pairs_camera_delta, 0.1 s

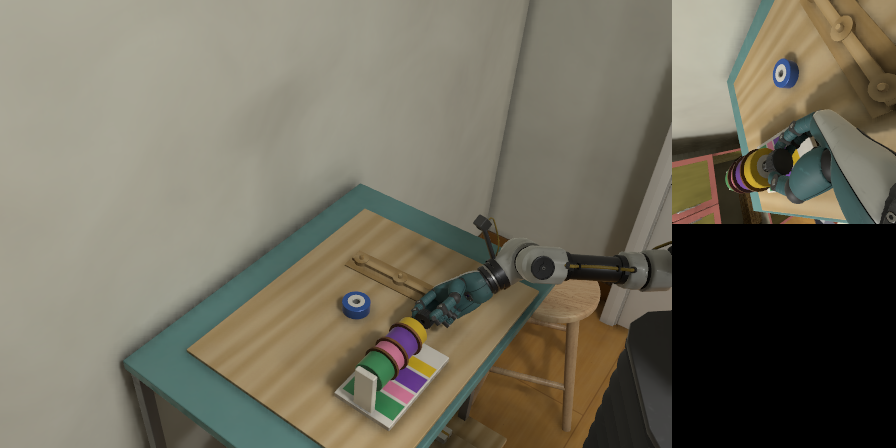R 168 173 1280, -62 48 -62, -59 24 77, 26, tips 15 25 124, 23 66 125, 6 67 125, -10 43 56, -22 42 51. Base. Camera 1021, 2 -78 -62

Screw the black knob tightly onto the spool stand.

position x=-1 y=+1 z=-2 rotation rx=+0.0 ry=-0.2 rz=-0.1 grip=-15 thumb thumb_x=+1 thumb_y=+13 thumb_z=-3 index index_x=-1 index_y=-6 index_z=-1 middle middle_x=+0 middle_y=-5 middle_z=-2 ring ring_x=+0 ring_y=+0 ring_z=+0 little little_x=+1 little_y=-1 little_z=+1 | base forward=+0 left=+0 turn_left=+0.0
